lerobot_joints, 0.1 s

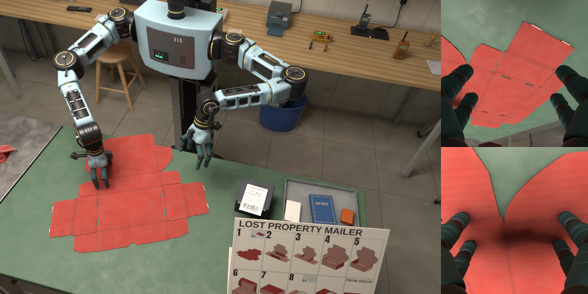R joints 76 24 -96 72 81 -75 -156, 533 -111 836, 0 0 -100, -90 -44 0, 96, tips 19 -56 131, 19 56 131, -19 55 131, -19 -55 131. L joints 86 72 -90 128 78 -73 -65, 431 222 971, 26 -13 -96, 55 83 3, 90, tips 19 53 131, 19 -53 131, -19 -53 131, -19 52 131. Torso joints 717. Base. Camera 1155 529 1882, -65 -19 -74, -33 94 5
{"right_j1.pos": 75.8, "right_j2.pos": 23.7, "right_j3.pos": -95.7, "right_j4.pos": 71.8, "right_j5.pos": 81.2, "right_j6.pos": -75.0, "right_j7.pos": -156.1, "right_grip.pos": 86, "right_thumb_x.pos": 18.7, "right_thumb_y.pos": -56.5, "right_thumb_z.pos": 131.3, "right_index_x.pos": 18.6, "right_index_y.pos": 55.8, "right_index_z.pos": 131.2, "right_middle_x.pos": -18.6, "right_middle_y.pos": 55.4, "right_middle_z.pos": 131.3, "right_ring_x.pos": -18.6, "right_ring_y.pos": -54.9, "right_ring_z.pos": 131.2, "left_j1.pos": 86.3, "left_j2.pos": 71.8, "left_j3.pos": -90.5, "left_j4.pos": 128.5, "left_j5.pos": 77.7, "left_j6.pos": -72.9, "left_j7.pos": -65.4, "left_grip.pos": 80, "left_thumb_x.pos": 18.6, "left_thumb_y.pos": 52.9, "left_thumb_z.pos": 131.2, "left_index_x.pos": 18.6, "left_index_y.pos": -52.9, "left_index_z.pos": 131.0, "left_middle_x.pos": -18.6, "left_middle_y.pos": -52.9, "left_middle_z.pos": 131.0, "left_ring_x.pos": -18.6, "left_ring_y.pos": 52.4, "left_ring_z.pos": 130.9, "t1.pos": 716.7, "forward.pos": 0.0, "left.pos": 0.0, "turn_left.pos": 0.0}

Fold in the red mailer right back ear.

{"right_j1.pos": 77.5, "right_j2.pos": 26.7, "right_j3.pos": -95.1, "right_j4.pos": 78.1, "right_j5.pos": 81.1, "right_j6.pos": -76.8, "right_j7.pos": -153.9, "right_grip.pos": 81, "right_thumb_x.pos": 18.4, "right_thumb_y.pos": -53.1, "right_thumb_z.pos": 131.6, "right_index_x.pos": 18.6, "right_index_y.pos": 52.0, "right_index_z.pos": 131.6, "right_middle_x.pos": -18.6, "right_middle_y.pos": 53.7, "right_middle_z.pos": 131.5, "right_ring_x.pos": -18.6, "right_ring_y.pos": -52.0, "right_ring_z.pos": 132.0, "left_j1.pos": 84.6, "left_j2.pos": 72.6, "left_j3.pos": -90.2, "left_j4.pos": 126.6, "left_j5.pos": 79.8, "left_j6.pos": -69.0, "left_j7.pos": -61.4, "left_grip.pos": 67, "left_thumb_x.pos": 18.6, "left_thumb_y.pos": 47.6, "left_thumb_z.pos": 131.7, "left_index_x.pos": 18.6, "left_index_y.pos": -45.4, "left_index_z.pos": 131.5, "left_middle_x.pos": -18.6, "left_middle_y.pos": -45.5, "left_middle_z.pos": 131.5, "left_ring_x.pos": -18.6, "left_ring_y.pos": 43.7, "left_ring_z.pos": 131.4, "t1.pos": 716.3, "forward.pos": -0.1, "left.pos": 0.1, "turn_left.pos": 0.0}
